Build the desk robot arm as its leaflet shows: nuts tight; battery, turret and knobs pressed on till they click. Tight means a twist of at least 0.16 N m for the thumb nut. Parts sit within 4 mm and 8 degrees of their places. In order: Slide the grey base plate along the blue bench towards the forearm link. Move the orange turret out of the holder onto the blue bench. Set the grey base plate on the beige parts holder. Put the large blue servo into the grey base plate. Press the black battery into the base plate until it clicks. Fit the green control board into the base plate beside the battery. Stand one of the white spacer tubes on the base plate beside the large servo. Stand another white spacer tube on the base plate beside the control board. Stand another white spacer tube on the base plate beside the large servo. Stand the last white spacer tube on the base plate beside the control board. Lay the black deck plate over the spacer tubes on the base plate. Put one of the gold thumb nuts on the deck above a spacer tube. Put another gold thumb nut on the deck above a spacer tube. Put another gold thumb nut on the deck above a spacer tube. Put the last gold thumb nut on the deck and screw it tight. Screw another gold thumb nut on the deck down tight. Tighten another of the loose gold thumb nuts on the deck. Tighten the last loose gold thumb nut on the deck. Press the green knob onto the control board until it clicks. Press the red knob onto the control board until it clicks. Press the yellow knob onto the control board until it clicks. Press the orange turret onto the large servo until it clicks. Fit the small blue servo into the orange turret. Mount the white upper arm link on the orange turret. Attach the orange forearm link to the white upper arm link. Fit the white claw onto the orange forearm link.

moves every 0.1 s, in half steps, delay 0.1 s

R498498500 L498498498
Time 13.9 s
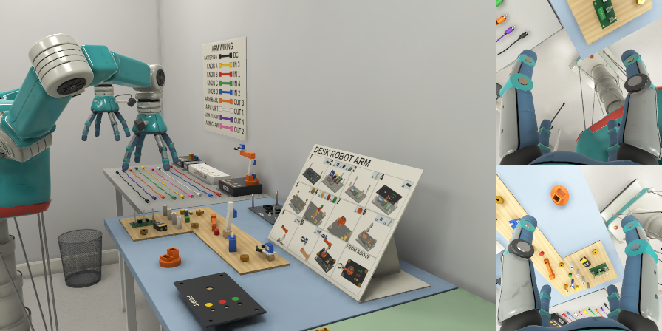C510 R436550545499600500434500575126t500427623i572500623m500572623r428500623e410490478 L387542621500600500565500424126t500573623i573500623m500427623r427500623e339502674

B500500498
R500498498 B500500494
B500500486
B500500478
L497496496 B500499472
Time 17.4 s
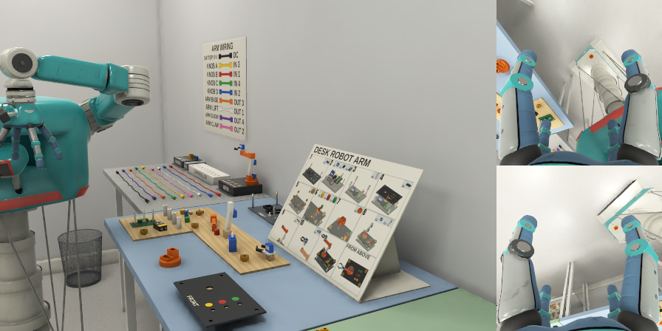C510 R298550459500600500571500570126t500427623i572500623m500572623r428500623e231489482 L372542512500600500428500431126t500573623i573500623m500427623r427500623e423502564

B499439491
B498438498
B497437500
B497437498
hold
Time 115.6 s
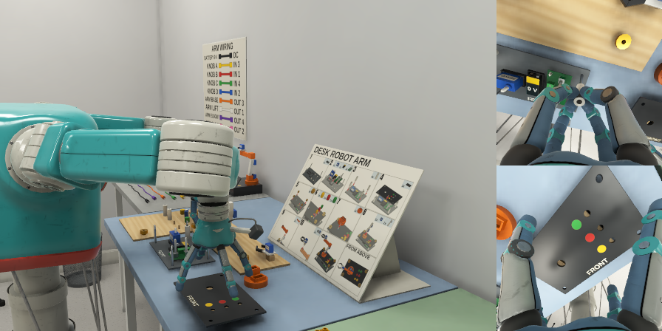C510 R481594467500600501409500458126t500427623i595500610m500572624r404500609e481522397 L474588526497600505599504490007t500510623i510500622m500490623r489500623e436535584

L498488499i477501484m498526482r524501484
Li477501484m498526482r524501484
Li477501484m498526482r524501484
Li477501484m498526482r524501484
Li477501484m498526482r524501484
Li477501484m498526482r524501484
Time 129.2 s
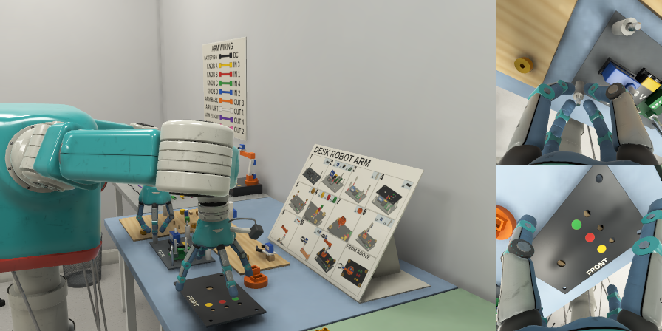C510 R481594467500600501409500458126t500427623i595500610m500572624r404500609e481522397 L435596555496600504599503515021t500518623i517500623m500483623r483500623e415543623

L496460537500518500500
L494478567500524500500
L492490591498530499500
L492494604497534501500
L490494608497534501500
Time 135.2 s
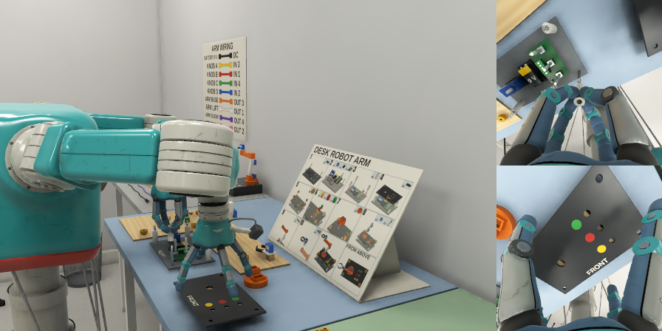C510 R481594467500600501409500458126t500427623i595500610m500572624r404500609e481522397 L452585516500600501563501422007t500510622i509500623m500490623r489500623e436534586

hold
hold
L500498500503500499500
L500502500505500498500
L500506500508500498500
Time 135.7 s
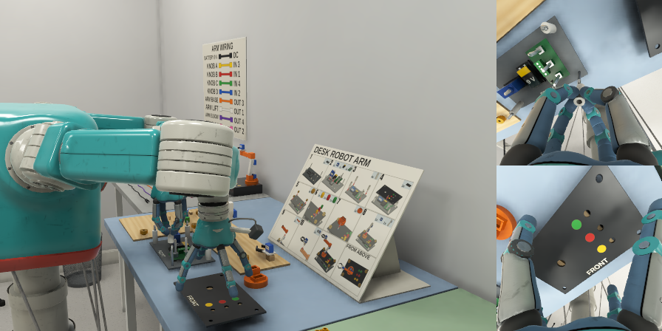C510 R481594467500600501409500458126t500427623i595500610m500572624r404500609e481522397 L452585516500600501563501422007t500510622i509500623m500490623r489500623e436534586

L500506500508500498500i475501482r524501484
L500506500505500498500
L500506500
L500506500
L498508499
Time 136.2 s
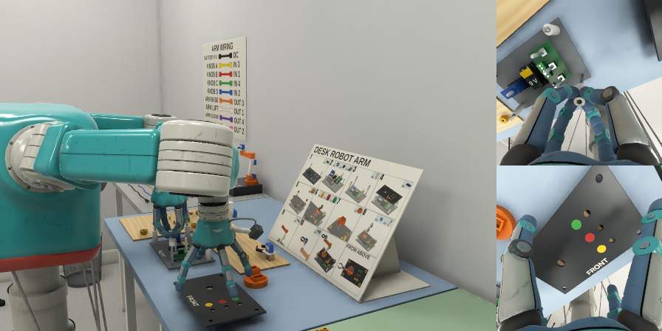C510 R481594467500600501409500458126t500427623i595500610m500572624r404500609e481522397 L453588516501600507563504422007t500510622i509500623m500490623r489500623e436534584

L498508499
L498504499
L498500499
hold
hold
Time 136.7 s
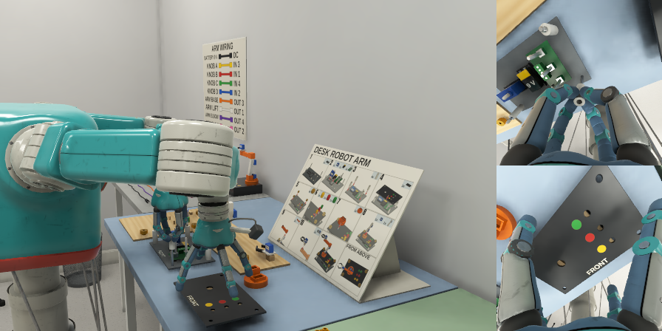C510 R481594467500600501409500458126t500427623i595500610m500572624r404500609e481522397 L453590516501600507563504422007t500510622i509500623m500490623r489500623e436535584

L499512502t500479486i470501476m500529477r529501478
L499528502t500478485i469501474m500531475r530501476
L497540501i469501474r531501476
L498540499i469501474r531501476
L500532500
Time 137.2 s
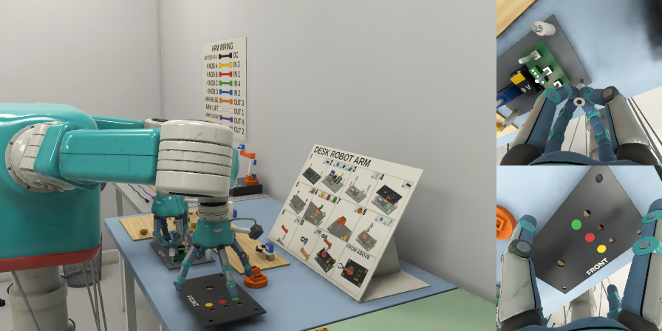C510 R481594467500600501409500458126t500427623i595500610m500572624r404500609e481522397 L453595516501600506563504422006t500510622i509500623m500490623r489500622e436538584

L499522502t500483489i475501482m500525483r525501483
Lt500494497i491500495m500509495r509500495
Lt500501500i501500500m500499500r499500500
L500500500t500502500i502500500m500498500r498500500
Lt500503500i503500500m500497500r497500500
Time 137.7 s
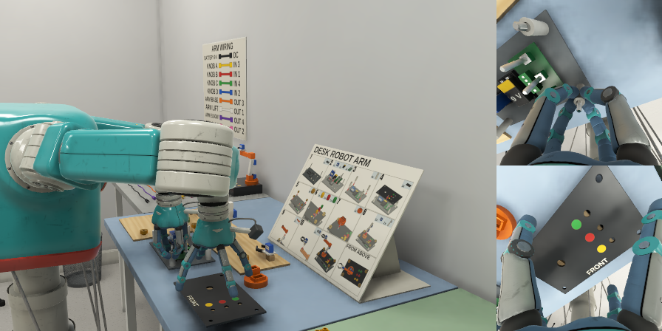C510 R481594467500600501409500458126t500427623i595500610m500572624r404500609e481522397 L453600516501600506563504422009t500511623i510500623m500489623r488500623e435541583

Lt500504500i504500500m500497500r497500500
Lt500505500i506500500m500495500r496500500
Lt500503500m500496500
Li503500500r498500500
Lm500499500
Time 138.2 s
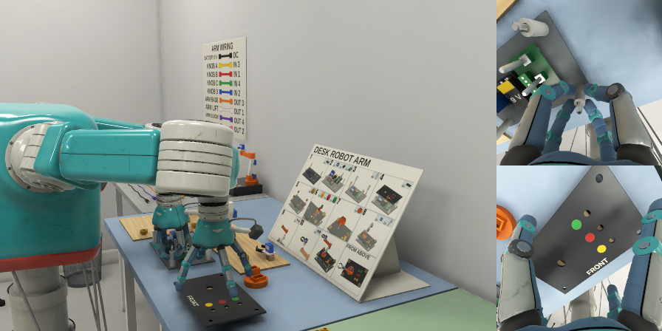C510 R481594467500600501409500458126t500427623i595500610m500572624r404500609e481522397 L453601516501600506563504422019t500517623i516500623m500484623r483500623e435541583

hold
hold
hold
hold
L498494499
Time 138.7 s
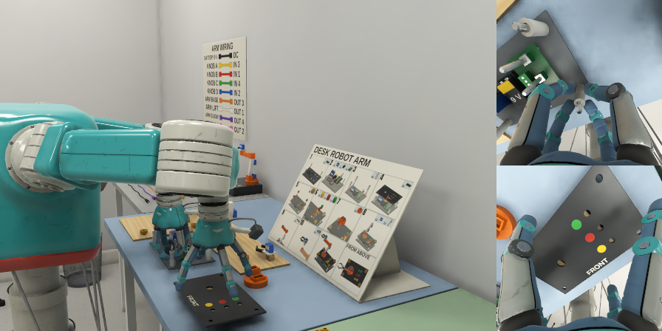C510 R481594467500600501409500458126t500427623i595500610m500572624r404500609e481522397 L453601516501600506563504422020t500517623i517500623m500483623r483500623e435541583

L498480499
L498464499t500505500i505500500m500496500r496500500
L499450502t500508500i508500500m500493500r493500500
L499446506i507500500m500493500
L500454530
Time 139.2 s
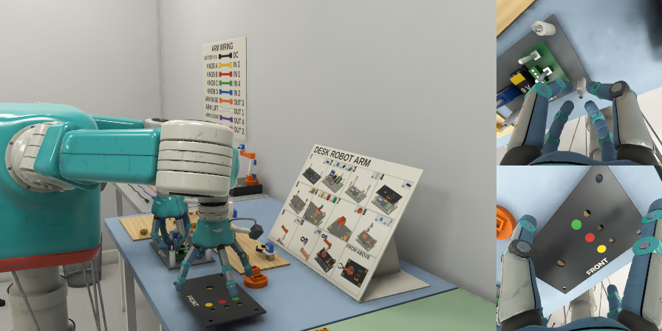C510 R481594467500600501409500458126t500427623i595500610m500572624r404500609e481522397 L453592517502600507563504422030t500522623i522500623m500479623r479500623e436537584

L499466556
L501474582497500501500
L501478596
L501480600
L500478602497498501500e455498585
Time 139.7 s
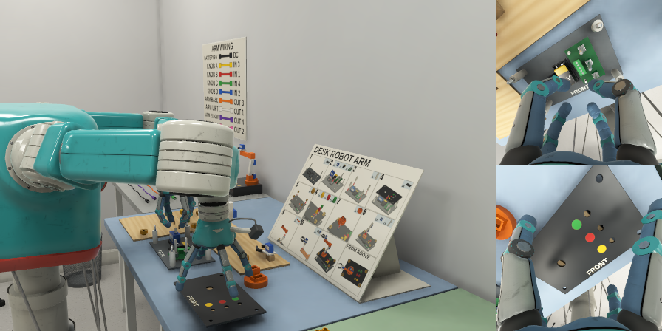C510 R481594467500600501409500458126t500427623i595500610m500572624r404500609e481522397 L453585536501600505563503422036t500525623i524500623m500476623r476500623e431532600

L500478602
R499500502 L501478600
R499510502 L503478601500500500500
R501522503 L503478601499500502500
R501530503500498500500 L500480602497500501500
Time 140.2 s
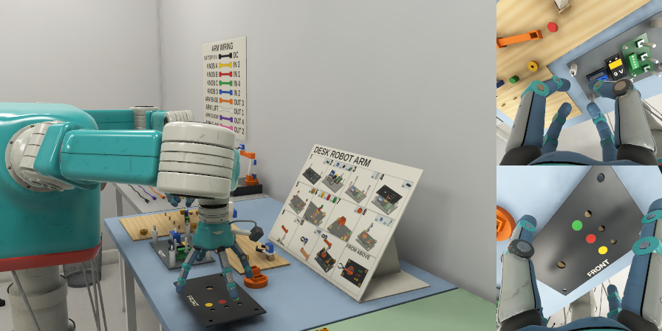C510 R481596468500600500409500458126t500427623i595500610m500572624r404500609e481522397 L454579564501600503564502423036t500525623i524500623m500476623r476500623e417530622

R501534503t500505500m500496500 L501478600
R499528502 L500480593
R500518500t500505500 L501480587499498502500
Rt500504500m500497499 L501482575
Rt500504500m500497499 L500486559
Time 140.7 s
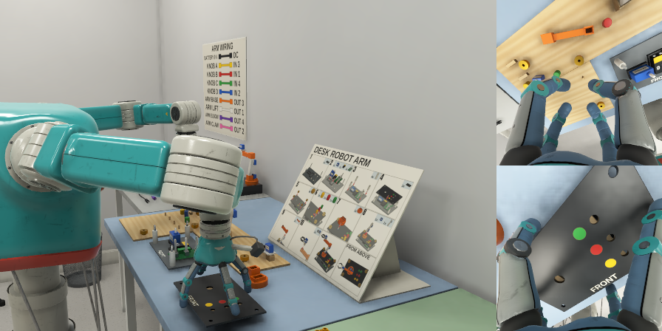C510 R481603468500600500410500457122t500432623i595500610m500568624r404500609e483527399 L455575590500600501564501423036t500525623i524500623m500476623r476500623e401527636

Rt500503500m500496500 L500490538500500500500
R498498499t500498500m500496500 L498492524
Rt500508502i500500499m500485503r501500501 L499496511
Rt500520503i498500502m500469502r503500503
Rt500532501i495500504m500457498r506500505
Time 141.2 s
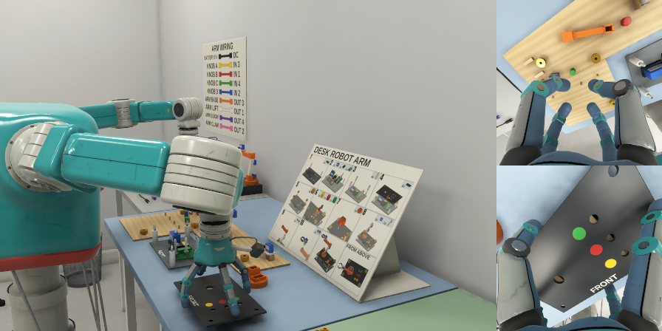C510 R481604468500600501410500457116t500434624i594500610m500563624r404500609e483527399 L455573598500600501564501423036t500525623i524500623m500476623r476500623e396525639

Ri495500504r507500505
R498494499t500532500i494500504m500457497r506500504 L498496499
R498484499t500531500i495500504r505500504
R499470502i494500504r506500504
R495456509
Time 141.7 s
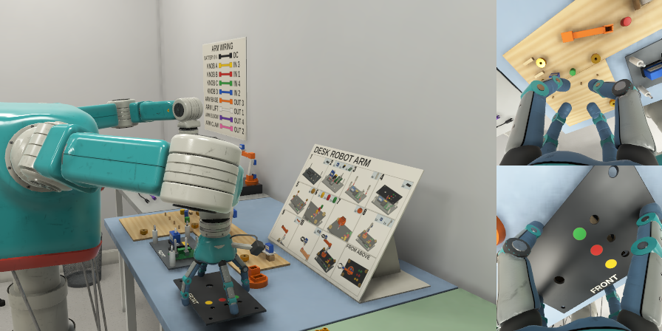C510 R481602468500600501410500457113t500436624i589500615m500563624r411500614e482527398 L455573598500600501564501423036t500525623i524500623m500476623r476500623e396525639

R490450522
R480460550500502500500t500530500i494500504r506500504
R470476577
R465486590e549518594
R462488593
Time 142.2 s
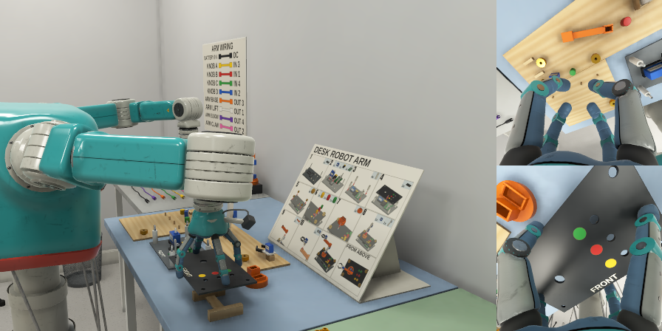C510 R477593481500600501409500458113t500436624i588500616m500563624r413500616e488526408 L455573598500600501564501423036t500525623i524500623m500476623r476500623e396525639

R462488593
R463488594
R462488593
R462488593502502501500
R462488593
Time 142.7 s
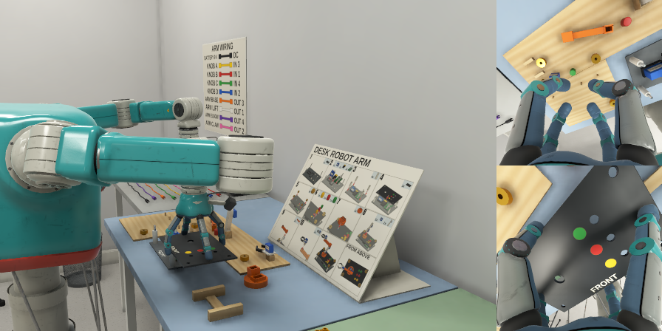C510 R467590507500600500409500458113t500436624i588500616m500563624r413500616e497531438 L455573598500600501564501423036t500525623i524500623m500476623r476500623e396525639

R463488591
R463488591
R464488589e478494597
R469490579500502500500e475492584
R474492565
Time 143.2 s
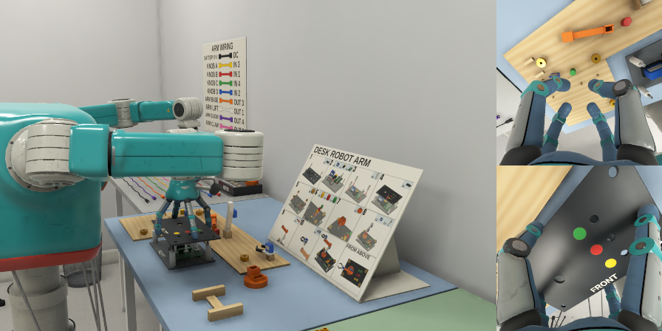C510 R457588531500600500409500459113t500436624i588500616m500563624r413500616e494532466 L455573598500600501564501423036t500525623i524500623m500476623r476500623e396525639

R480502546
R487512529
R492518514
R498516504
R498508499
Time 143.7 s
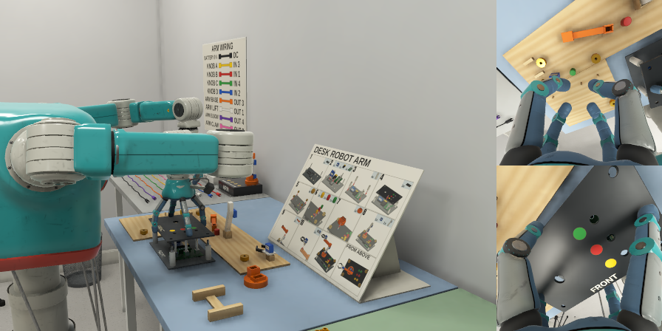C510 R453591541500600500409500459113t500436624i588500616m500563624r413500616e489533477 L455573598500600501564501423036t500525623i524500623m500476623r476500623e396525639

hold
R498498499
hold
hold
R498498499501498498500
R497502501499498497500
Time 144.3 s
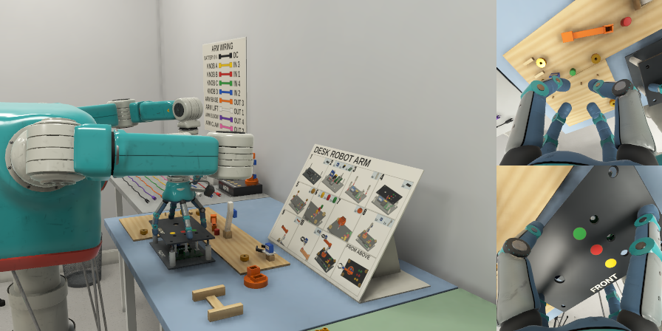C510 R453592541500600500409500459113t500436624i588500616m500563624r413500616e489534477 L455573598500600501564501423036t500525623i524500623m500476623r476500623e396525639

R497504501
R498504499
R498506499
R498508499
R498508499
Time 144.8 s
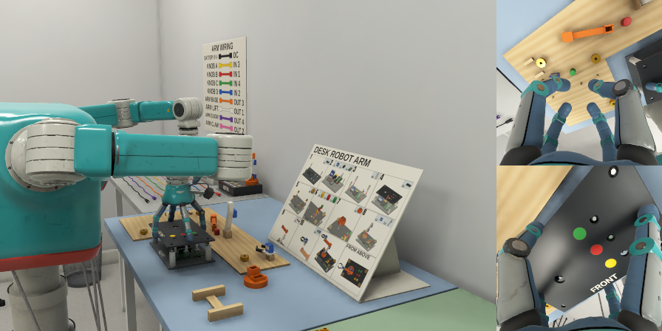C510 R453594541501600500409501459113t500436624i588500616m500563624r413500616e489534478 L455573598500600501564501423036t500525623i524500623m500476623r476500623e396525639

R498506499
R498502499
hold
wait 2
R499496497
R499498497500498500500
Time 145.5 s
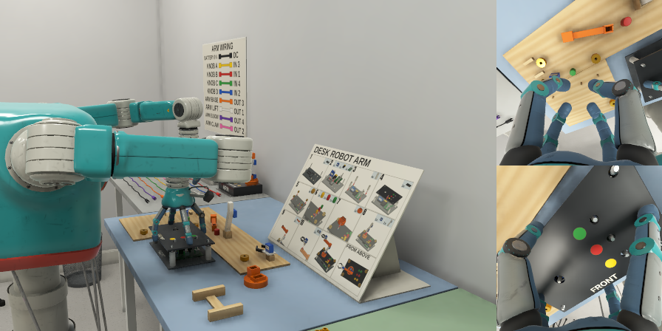C510 R453596541501600500409501459113t500436624i588500616m500563624r413500616e488536478 L455573598500600501564501423036t500525623i524500623m500476623r476500623e396525639

R498500499
R498504499
R498506499
R498506499
hold
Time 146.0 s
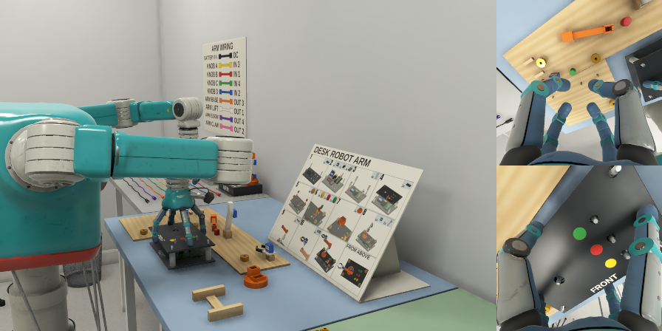C510 R453597541500600501409501458113t500436624i587500616m500563624r412500615e489536478 L455573597500600501564501423036t500525623i524500623m500476623r476500623e396525639

hold
hold
R498498499
R498496499496502498500
R498496499
R499496497
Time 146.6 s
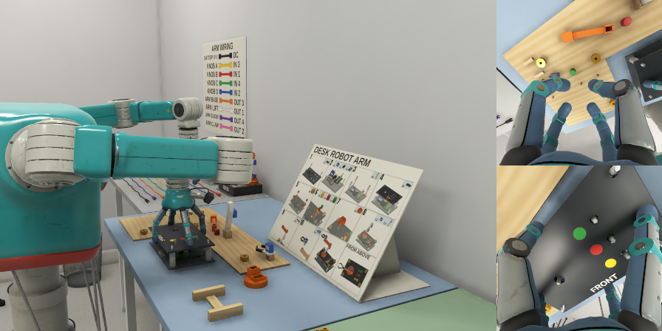C510 R453597541500600501409501459113t500436624i587500616m500563624r413500616e489536477 L455573598500600501564501423036t500525623i524500623m500476623r476500623e396525639

R499498497
R498502499
hold
R498500499
hold
R498500499
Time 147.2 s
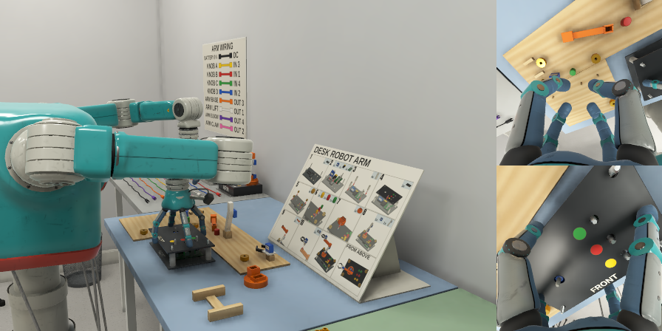C510 R453597541501600500409501459113t500436624i587500616m500563624r413500616e488536478 L455573598500600501564501423036t500525623i524500623m500476623r476500623e396525639

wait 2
Lt500502501i504500501m500498501r496500501
Rm500456496 Lt500514504i515500503m500486504r485500503
Lt500531504i541500502m500469504r459500502
Lt500539501i557500492m500458500r443500492
Lt500535496i551500487m500464496r449500487
hold
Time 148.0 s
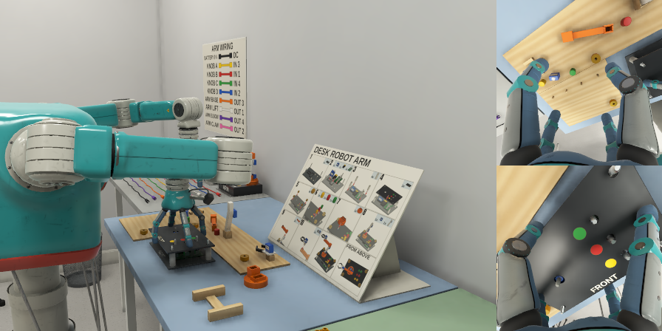C510 R453598541501600500409501459113t500436624i587500616m500563624r413500616e488536478 L455573598500600501564501423102t500558627i568500625m500443627r432500624e396525639

Lt500510497i514500492r485500491
Li509500493r490500493
Lt500501500i507500494r492500494
R498496499 Lt500499500i506500495
Lt500499500
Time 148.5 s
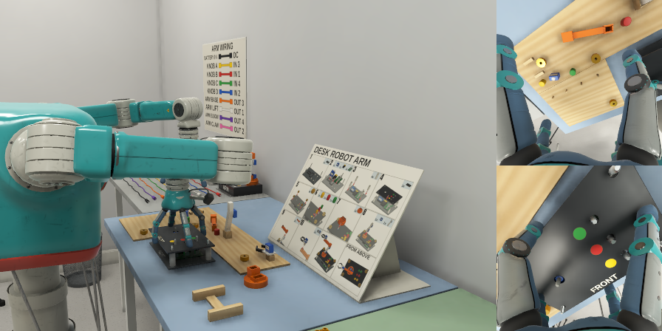C510 R453597541501600500409501459113t500436624i587500616m500563624r413500616e488536478 L455573598500600501564501423126t500574623i593500611m500428623r405500610e396525639

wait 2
R498498499t500518501i497500502m500473501r503500502 L499498502t500493500m500507500
Rt500503501i499500500m500495501r501500500 L500500504t500488500m500512500
Rt500499500i499500500m500501500r501500500 L499502506500502500500t500488500m500512500
Rt500498500i499500500m500502500r501500500 L501504507500504500500t500491500m500511500
Rt500497500i501500500m500503500r501500501 L502506510t500493500m500511500
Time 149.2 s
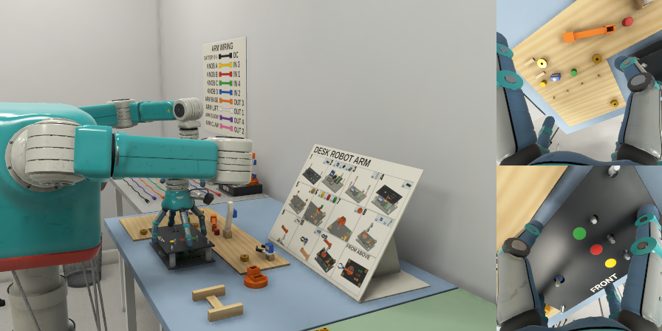C510 R453597541501600500409501459116t500434624i587500616m500564624r412500615e488536478 L455574598500600501564501423110t500562623i596500609m500438623r404500609e395525639

R500496500t500495500i502500499m500505500 L501508512500504500500t500495500m500511500
R500482500500498500500t500496500i505500497r498500499 L500508516500504500500t500495500m500511500
R502466496500496500500t500498500i505500496m500502500r495500496 L500510516500506500500t500494500m500511500
R514458487500490500500i506500495r492500494 L501512519500506500500t500493500m500512500
R530460473500482500500t500501500i506500495 L502514522500506500500t500492500m500512500
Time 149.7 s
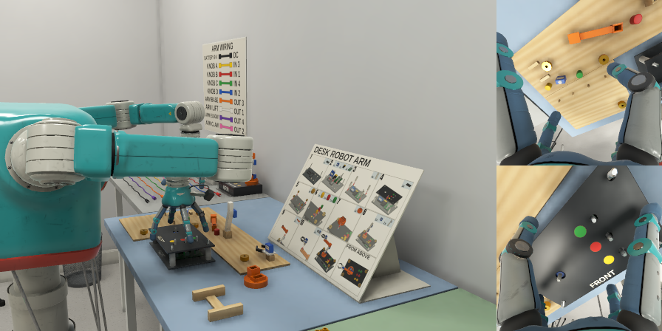C510 R454594540501600500410501457126t500429623i590500614m500570623r411500614e489534477 L456576602500600501560501420085t500553624i596500609m500454623r404500609e394527640

R553466456500474500500i503500497 L502514522500508500500t500492500m500512500
R571470440500470500500i502500498r498500498 L502514522501508498500t500492500m500512500
R579472433500468500500 L504514522501506498500t500491500m500512500
R580472431500466500500 L503514524500506500500t500488500m500506500
R581472432500468500500 L501514523500508500500t500487500m500505500
